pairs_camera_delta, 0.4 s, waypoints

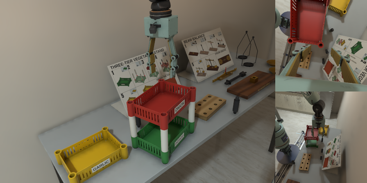R 113 -97 996, 8 88 47, -78 -24 58, 95. Base. Camera 683, -9 -87 -48

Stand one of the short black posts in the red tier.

position x=+4 y=+71 z=+152 rotation rx=+1.2 ry=+0.1 rz=+0.0 grip=-54 | base forward=+0 left=+0 turn_left=+0.0
